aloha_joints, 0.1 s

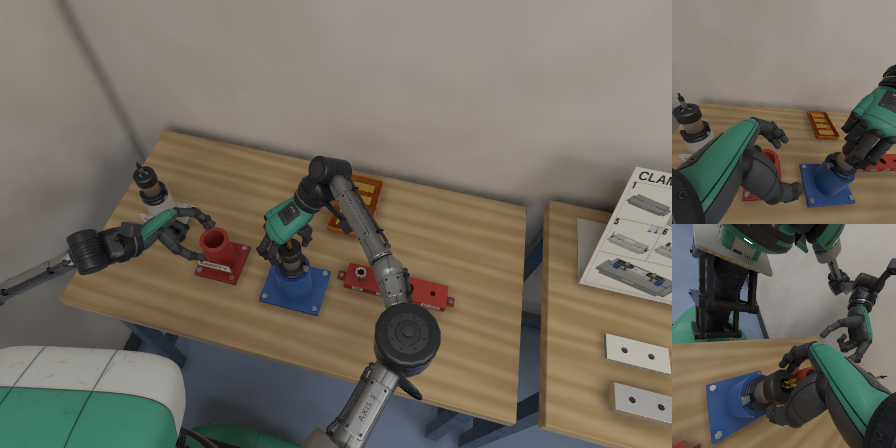R joints 104 26 -93 66 132 -92 -93, 516 -68 198, 3 2 -100, -69 73 0, 58, tips 15 10 125, 24 83 126, 6 83 125, -10 40 66, -22 39 59. L joints 46 65 -35 134 54 -57 88, 481 105 223, 14 -70 -70, -98 -20 0, 62, tips 15 -9 124, 24 -85 125, 6 -85 125, -10 -40 66, -21 -40 60. Torso joints 235. Base. Camera 93 -269 1046, 51 12 -85, 25 -97 1
[0.797, 1.134, -0.612, 2.334, 0.949, -0.993, 1.540, 0.64, 0.015, -0.009, 0.124, 0.024, -0.085, 0.125, 0.006, -0.085, 0.125, -0.010, -0.040, 0.066, -0.021, -0.040, 0.060, 1.812, 0.462, -1.624, 1.154, 2.307, -1.610, -1.626, 0.61, 0.015, 0.010, 0.125, 0.024, 0.083, 0.126, 0.006, 0.083, 0.125, -0.010, 0.040, 0.066, -0.022, 0.039, 0.059, 0.235, 0.000, 0.000, 0.000]

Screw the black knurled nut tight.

[0.796, 1.135, -0.611, 2.333, 0.950, -0.990, 1.539, 0.64, 0.015, -0.009, 0.124, 0.024, -0.085, 0.125, 0.006, -0.085, 0.125, -0.010, -0.040, 0.066, -0.021, -0.040, 0.059, 1.800, 0.263, -1.619, 0.921, 2.224, -1.926, -2.064, 0.61, 0.015, 0.009, 0.125, 0.024, 0.083, 0.126, 0.006, 0.083, 0.125, -0.010, 0.040, 0.066, -0.021, 0.039, 0.059, 0.235, 0.000, 0.000, 0.000]
